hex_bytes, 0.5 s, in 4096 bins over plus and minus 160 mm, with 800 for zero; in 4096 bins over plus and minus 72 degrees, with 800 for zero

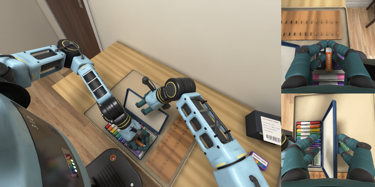R 3 502 288, -45 85 28, 63 8 77, 44, tips 19 -30 131, 19 30 131, -19 30 131, -19 -30 131. L -7 597 133, 50 75 -42, -65 0 -76, 0, tips 19 5 131, 19 -8 131, -19 -12 131, -19 16 131. Base. Camera 1431, -3 83 56, 100 3 0

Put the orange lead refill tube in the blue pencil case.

8008008008008008009C68008008008008008008008008008008008007DA804804800800800FEF800800800800800800800800800800800800800800800
